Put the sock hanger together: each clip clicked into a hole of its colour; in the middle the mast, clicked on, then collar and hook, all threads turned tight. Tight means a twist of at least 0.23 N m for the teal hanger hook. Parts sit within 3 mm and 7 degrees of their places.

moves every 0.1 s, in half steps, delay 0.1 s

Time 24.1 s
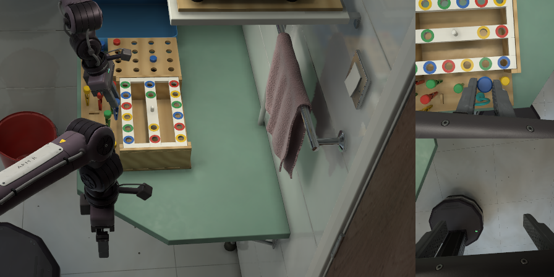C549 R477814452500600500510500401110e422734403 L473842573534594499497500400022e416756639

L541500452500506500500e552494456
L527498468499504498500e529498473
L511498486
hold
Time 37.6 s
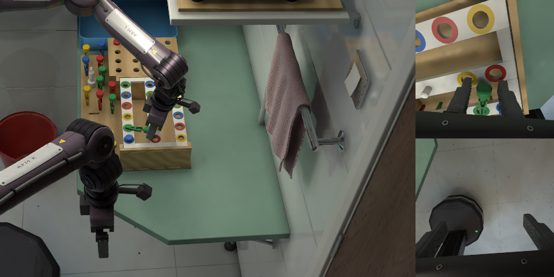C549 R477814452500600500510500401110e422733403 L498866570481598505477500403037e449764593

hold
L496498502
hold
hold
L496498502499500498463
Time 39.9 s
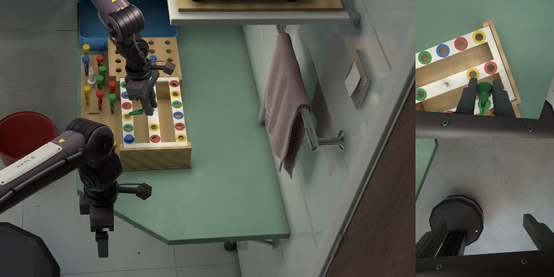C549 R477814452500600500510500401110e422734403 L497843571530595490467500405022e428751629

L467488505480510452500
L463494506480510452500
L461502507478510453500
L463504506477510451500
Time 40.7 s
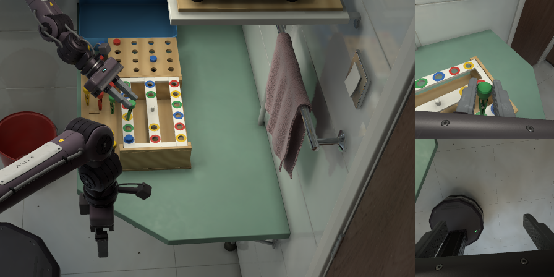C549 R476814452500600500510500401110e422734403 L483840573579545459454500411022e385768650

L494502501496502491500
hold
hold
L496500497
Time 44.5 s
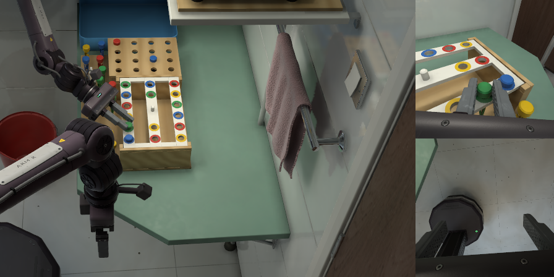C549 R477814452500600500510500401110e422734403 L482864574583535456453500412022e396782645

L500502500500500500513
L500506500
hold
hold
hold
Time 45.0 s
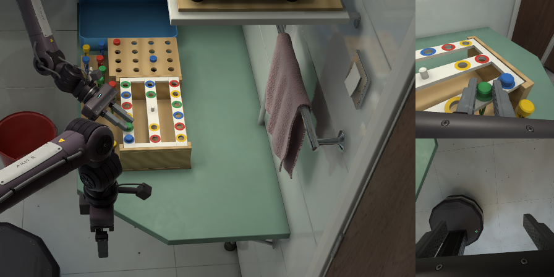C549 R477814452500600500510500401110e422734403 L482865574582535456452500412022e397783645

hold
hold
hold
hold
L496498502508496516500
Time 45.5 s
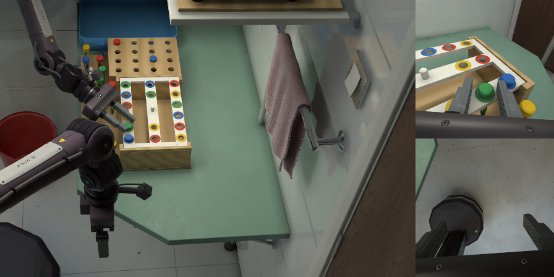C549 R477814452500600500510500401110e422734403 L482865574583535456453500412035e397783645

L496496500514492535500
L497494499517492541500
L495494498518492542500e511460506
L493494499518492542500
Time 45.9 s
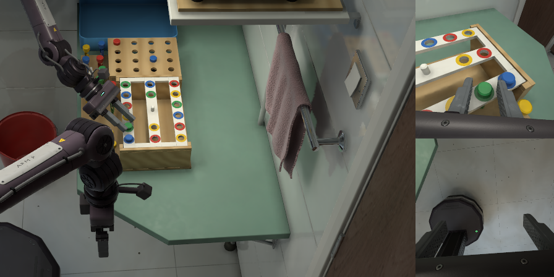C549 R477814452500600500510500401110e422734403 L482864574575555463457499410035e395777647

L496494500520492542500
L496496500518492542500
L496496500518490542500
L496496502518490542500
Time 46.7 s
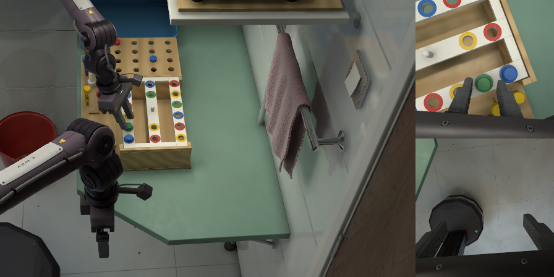C549 R477814452500600500510500401110e422734403 L481862574534593489469500405035e416769639

hold
L497514499499500503466
L499524498
L500518500
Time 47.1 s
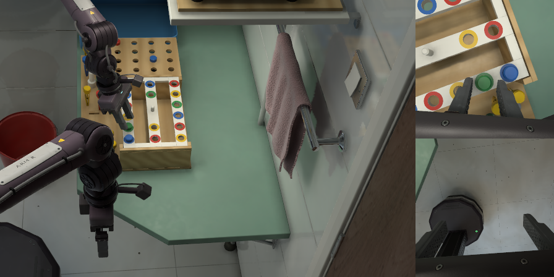C549 R476814452501600500510500401110e422734403 L480864574533594489469500405035e417769638

hold
L496500502500500500500
L496498500
hold
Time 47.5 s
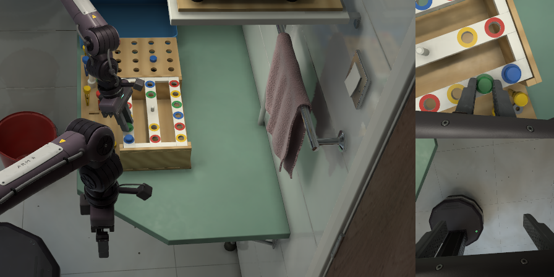C549 R477814452500600500510500401110e422734403 L481866574532594489469500405022e418770638

hold
hold
L500502500
L500506500
L498512501e508500494
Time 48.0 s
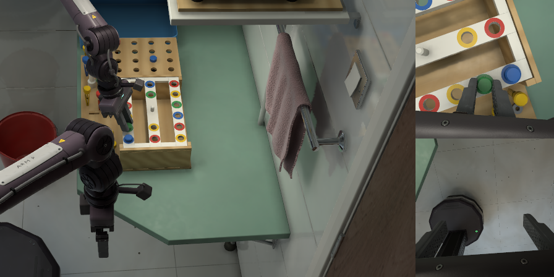C549 R477814452500600500510500401110e422734403 L481866574532594489469500405021e418770638

L498516501
L498518501
L498514501
L498502501
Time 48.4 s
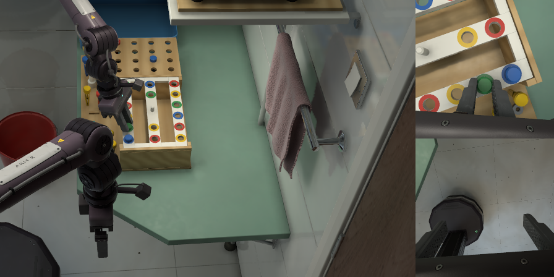C549 R476814452501600500510500401110e422734403 L480866574533594489469500405021e418770637

L498492501
L498488501
hold
hold
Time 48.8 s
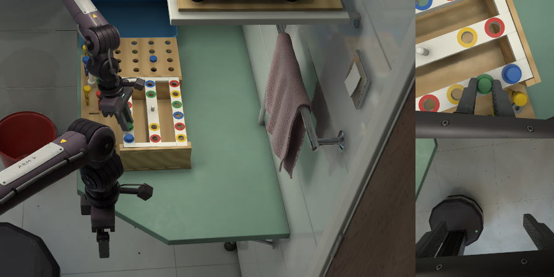C549 R477814452500600500510500401110e422734403 L481865574532594489469499405021e418769638

hold
hold
hold
L498504501502500499516
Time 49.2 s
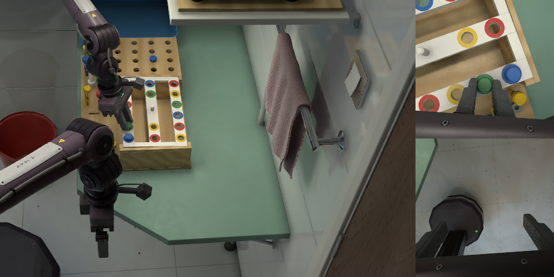C549 R477814452500600500510500401110e422734403 L481865574532594489469499405021e418769638

L497508499
hold
L498500501
hold
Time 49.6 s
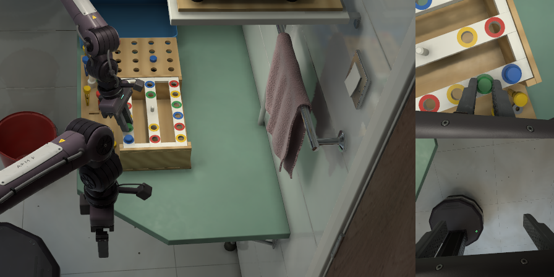C549 R477814452500600500510500401110e422734403 L480866574532594490469500405025e418770637

hold
hold
hold
L498484501
L493468499
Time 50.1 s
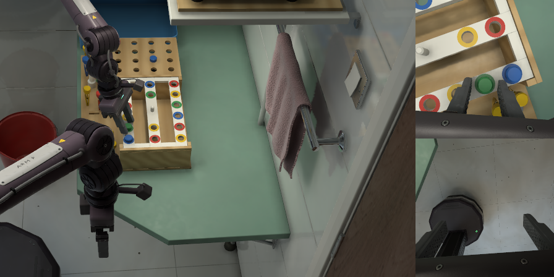C549 R477814452500600500510500401110e422734403 L480866574532594490469500405037e418770637

L472462493499504498500
L450470488499510498500
L443496487500512500500
L446522488500510500500e489502505
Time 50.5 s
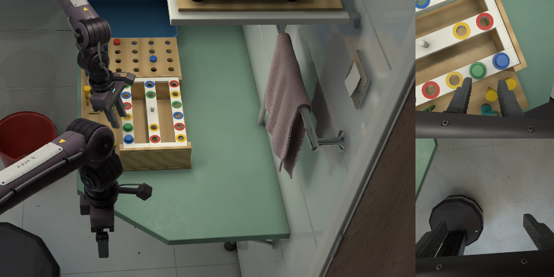C549 R477814452500600500510500401110e422734403 L473860572532594488465500406037e414768640

L468532493500508500500e496508502
L490528498e500514500
L496516500500502500500e502508499
hold
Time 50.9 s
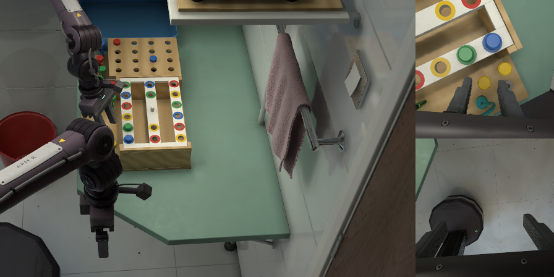C549 R477814452500600500510500401110e422734403 L468866571532594486460500408037e412769641

L498498501
hold
L498502501500500500463
L500520500
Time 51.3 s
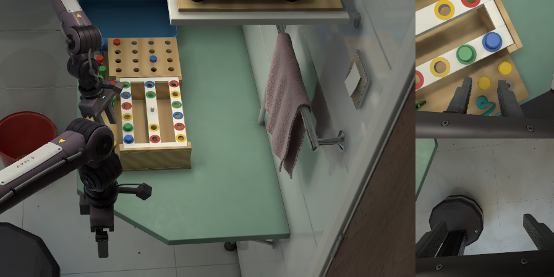C549 R477814452500600500510500401110e422734403 L468866571532594486460500408037e412769641

L500536500500502500500
L497526499
hold
hold
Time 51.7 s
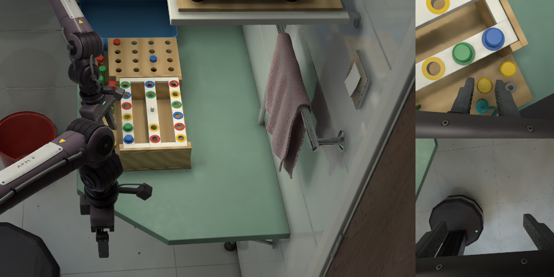C549 R477814452500600500510500401110e422734403 L468871571531594486459500409023e413772640

hold
hold
hold
L498480501
L498456501
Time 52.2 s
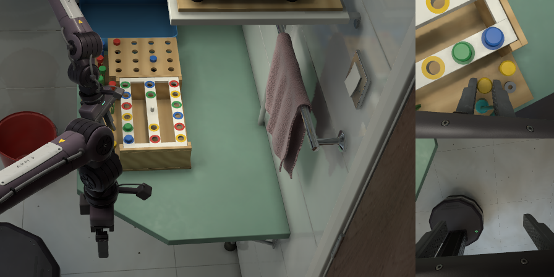C549 R477814452500600500510500401110e422734403 L468871571531594486459500409022e413772640

L498432501
L500416500e495462509
L500410500
L505414502
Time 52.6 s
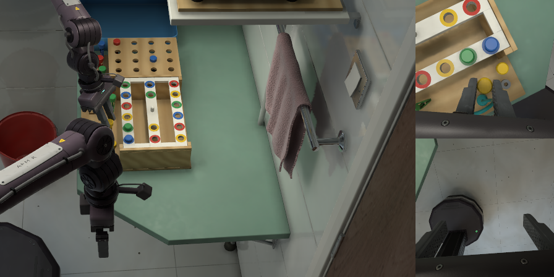C549 R477814452500600500510500401110e422734403 L468858571532594486459500409022e411766642

L529432506
L558454510
L577478513
L584494514e544494475
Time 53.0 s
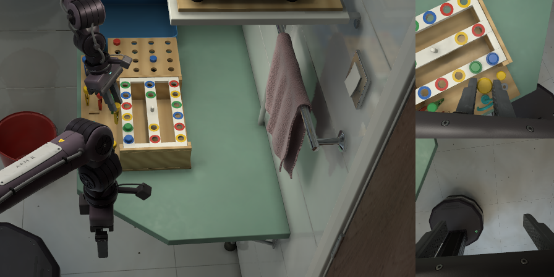C549 R476814452501600500510500401110e422734403 L475843572531594486459500409022e412761642

L584500514e544496472
L579500513e538498473
L559500512e531496477
L539498508e521496483
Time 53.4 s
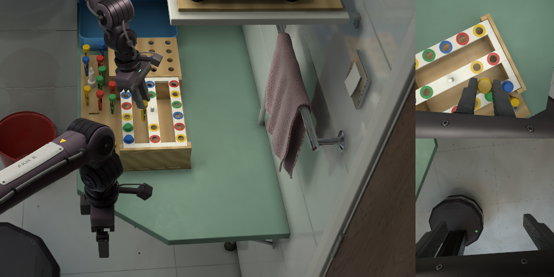C549 R477814452500600500510500401110e422733403 L494842575531594486459500409022e421760636

L518498505e515504489
Le506502495
L498498501
hold
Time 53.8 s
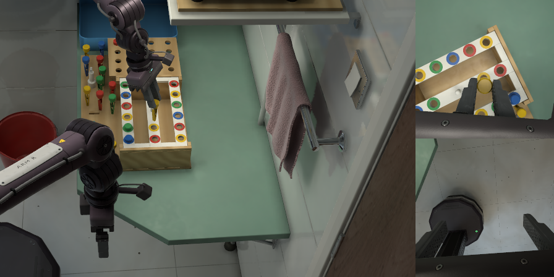C549 R477814452500600500510500401110e422734403 L499842577531594486459500409022e423759634

hold
hold
L497524499
L495552498498498501500
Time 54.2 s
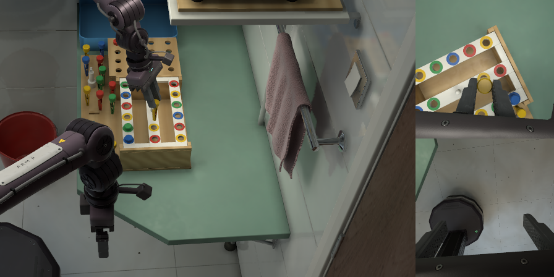C549 R477814452500600500510500401110e422734403 L500843576532594486459500409022e423759634

L496568500
L498572501500500500500
L498568501
L496556500
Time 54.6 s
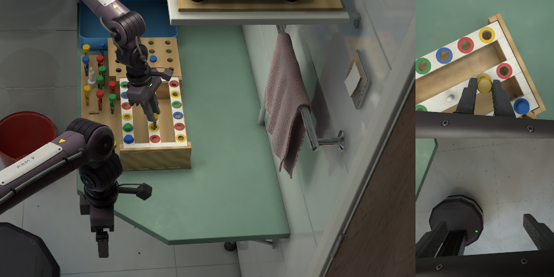C549 R477814452500600500510500401110e422734403 L499858576531594486460499408022e425765633

L496540500
L496530502
L496522502e507506492
L496516502
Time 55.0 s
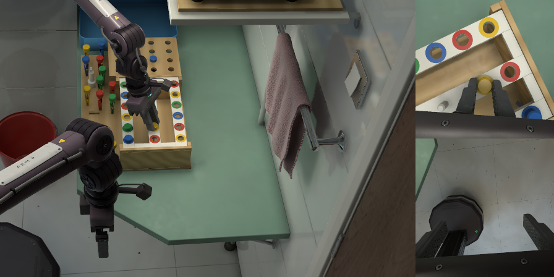C549 R477814452501600500510500401110e422734403 L499866576531594486460500409022e426770631

hold
L496514502
L496502502
L496490502
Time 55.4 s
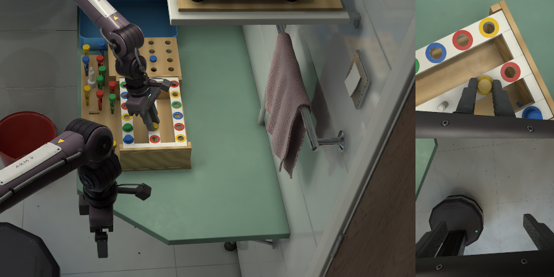C549 R476814452501600500510500401110e422733403 L499866576532594486460500409022e426770631

L496488500
hold
hold
hold
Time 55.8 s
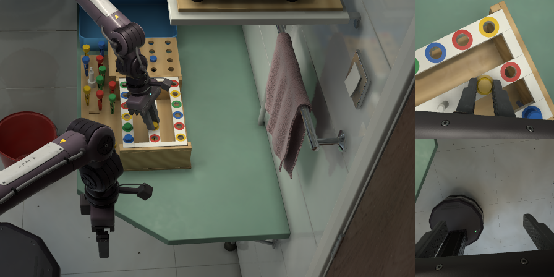C549 R477814452500600500510500401110e422734403 L499866576531594486460499408022e426769631

hold
L498502501500500500516
L498506501
L498504501
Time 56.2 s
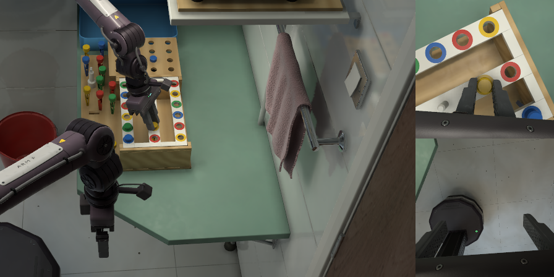C549 R477814452500600500510500401110e422734403 L499866576531594486460500409022e426769631

hold
hold
hold
hold
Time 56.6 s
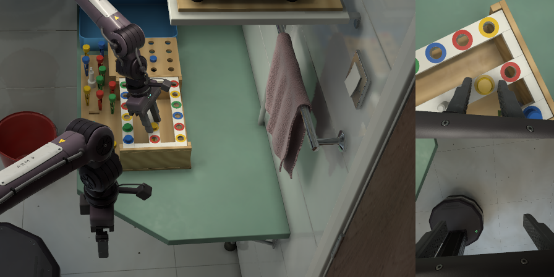C549 R477814452500600500510500401110e422734403 L499866576531594486460500408038e426770631

hold
L493476499
L486456493
L460460481
L431478466e486488513
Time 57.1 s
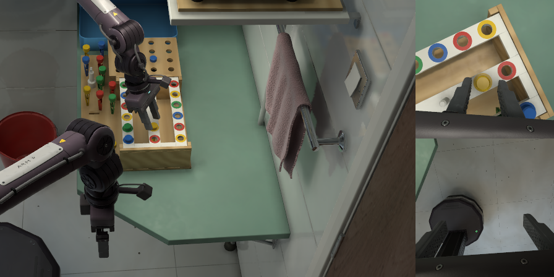C549 R477814452500600500510500401110e422734403 L498862576531594486460500408038e425768632

L416490458
L415498456
L419510459
L427518462
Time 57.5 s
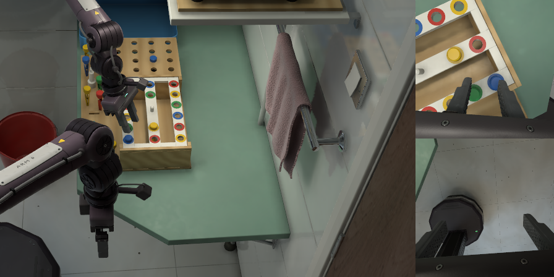C549 R476814452500600500510500401110e422734403 L481859567532594486460500408038e421767636

L450530475e506516490
L477536489e509512491
L493524499
hold
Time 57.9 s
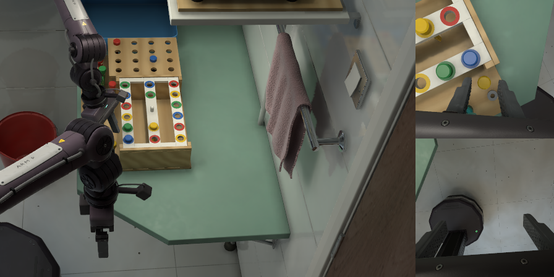C549 R477814452500600500510500401110e422734403 L470865561531594486460500408038e422770635

hold
hold
L498518501500500500463
L500536500
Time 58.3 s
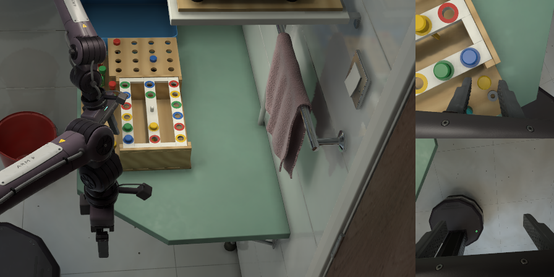C549 R477814452500600500510500401110e422734403 L470866561531594486460500408038e421771635

L498528501
hold
hold
hold
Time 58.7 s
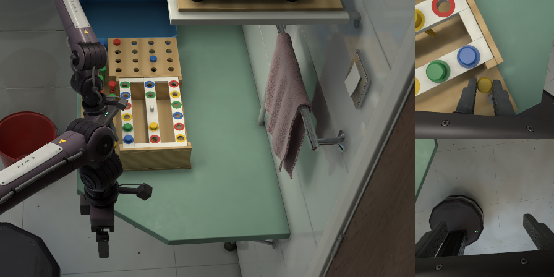C549 R477814452500600500510500401110e422734403 L471871561531594486460500408022e422773634

hold
hold
L498476501
L498450501
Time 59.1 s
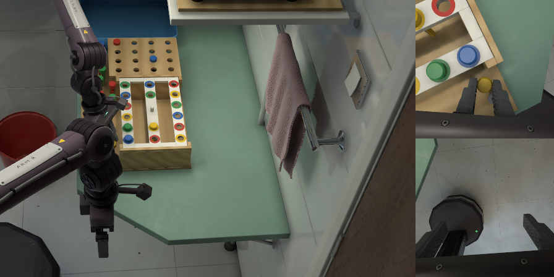C549 R477814452500600500510500401110e422734403 L470871561531594486460500408021e422773634

L498426501
L500410500e499458503
L504402500e502452504
L514408502e504456500
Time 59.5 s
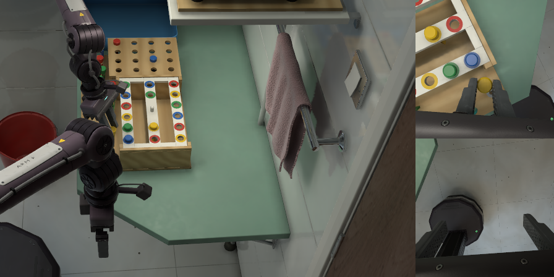C549 R477814452500600500510500401110e422734403 L471853561532594486460500408021e420767636

L545436507
L576468511
L593488514
L595498513
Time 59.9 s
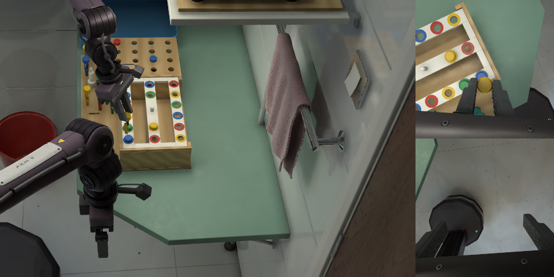C549 R477814452501600500510500401110e422734403 L483842563531594486460500408021e423760634

L593500514
L593500514e538496462
L593500514e539492457
L588500514
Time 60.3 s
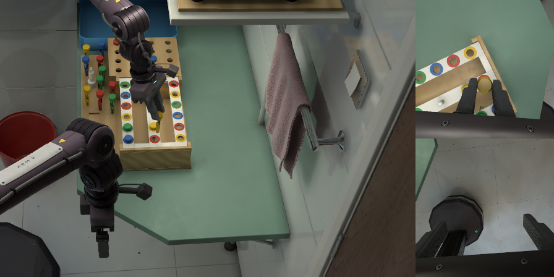C549 R477814452501600500510500401110e422734403 L505842566531594486460499409021e430760627

L570498511
L545498507
L520498504
L504498503
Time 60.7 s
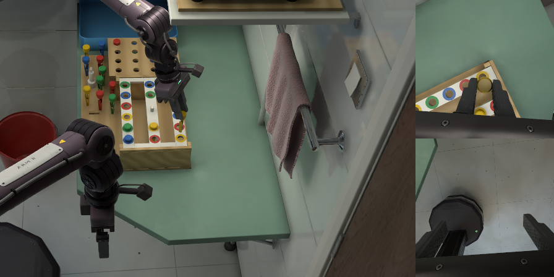C549 R477814452500600500510500401110e422734403 L519842568531594486460500409021e437760619

hold
hold
L496524502
L496550502
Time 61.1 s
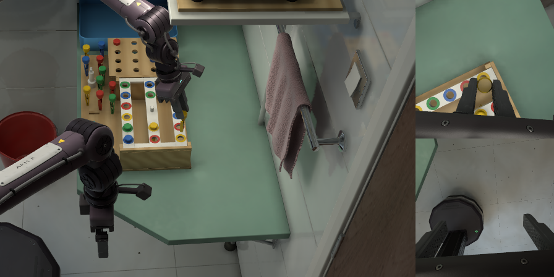C549 R477814452501600500510500401110e422734403 L519843568531594486460500408021e437760619

L496568502
L496572502
L496566502e507530486
L498554501e509522482
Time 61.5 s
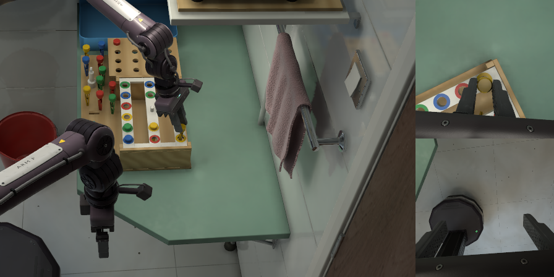C549 R477814452500600500510500401110e422734403 L519858568531594486460500409021e438767617

L498542501
L496532502
L496520502
L495518503
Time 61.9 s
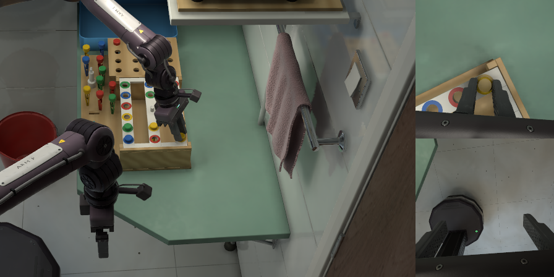C549 R477814452501600500510500401110e422734403 L519866568532594486460500408021e439771615

hold
L495516503
L496504502
L496492502
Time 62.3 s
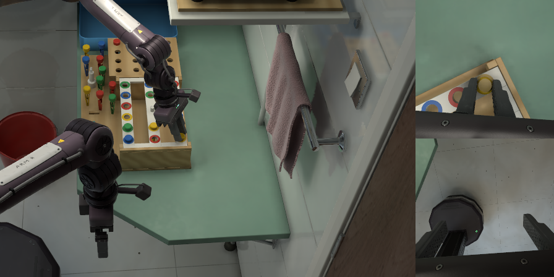C549 R476814452501600500510500401110e422734403 L519866568532594486460500408021e439772615

L496490502
L496490502
hold
hold
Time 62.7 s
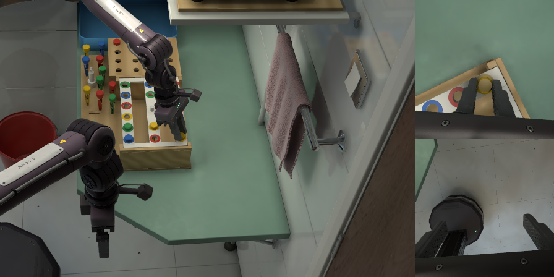C549 R477814452500600500510500401110e422734403 L519865568531594486460500408021e439771616

hold
L496502502500500500516
L496506502
L496504502
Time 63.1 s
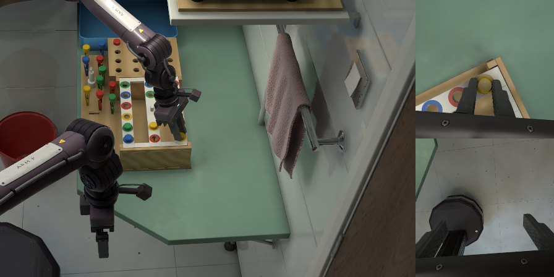C549 R477814452500600500510500401110e422734403 L519866568531594486460500409021e439771616

hold
hold
L498500501
hold
hold
